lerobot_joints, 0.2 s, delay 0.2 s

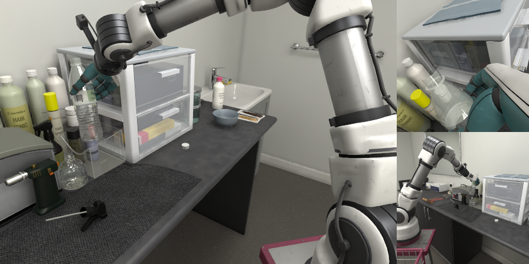R joints -92 -29 -118 102 96 -44 -24, 764 -592 280, 73 -22 -64, -44 -87 -21, 48, tips 15 15 125, 20 78 125, 4 79 125, -13 76 121. Camera 618 111 479, -21 -88 -43, -98 22 4
{"j1.pos": -92.3, "j2.pos": -28.5, "j3.pos": -117.6, "j4.pos": 101.7, "j5.pos": 96.0, "j6.pos": -43.9, "j7.pos": -23.5, "grip.pos": 50, "thumb_x.pos": 14.9, "thumb_y.pos": 15.4, "thumb_z.pos": 124.5, "index_x.pos": 20.1, "index_y.pos": 78.1, "index_z.pos": 125.0, "middle_x.pos": 3.5, "middle_y.pos": 79.1, "middle_z.pos": 125.4, "ring_x.pos": -12.6, "ring_y.pos": 76.0, "ring_z.pos": 121.3}

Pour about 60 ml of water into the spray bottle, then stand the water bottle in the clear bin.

{"j1.pos": -98.2, "j2.pos": -32.1, "j3.pos": -123.6, "j4.pos": 104.2, "j5.pos": 68.7, "j6.pos": -52.5, "j7.pos": 2.6, "grip.pos": 35, "thumb_x.pos": 17.7, "thumb_y.pos": 49.8, "thumb_z.pos": 115.4, "index_x.pos": 20.0, "index_y.pos": 57.6, "index_z.pos": 121.0, "middle_x.pos": 4.0, "middle_y.pos": 67.0, "middle_z.pos": 122.5, "ring_x.pos": -11.8, "ring_y.pos": 71.2, "ring_z.pos": 120.8}
